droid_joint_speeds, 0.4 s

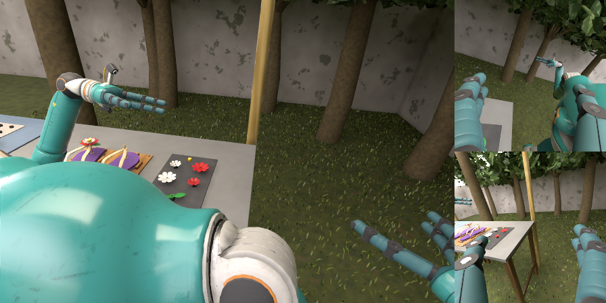R joints 1 30 98 128 129 -88 67, 232 -453 256, 87 48 -7, 48 -88 -8, 126, tips 0 -75 146, 12 74 147, -12 74 147. L joints 57 46 19 126 -58 75 -89, 377 115 325, -4 -100 -7, -94 1 35, 126, tips 0 75 145, 12 -74 147, -12 -74 147. Torso joints 381. Base. Camera -134 -252 551, 83 23 -50, 30 -95 6

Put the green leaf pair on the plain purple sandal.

[0.00, 0.00, 0.00, 0.00, 0.00, 0.00, 0.00, 0.00, 0.000, 0.000, 0.000, 0.000, 0.000, 0.000, 0.000, 0.000, 0.000, 0.05, 0.08, -0.04, -0.02, 0.00, 0.05, 0.03, 0.07, 0.000, -0.024, 0.000, 0.000, 0.024, 0.000, 0.000, 0.024, 0.000, 0.000, 0.000, 0.000, 0.000]
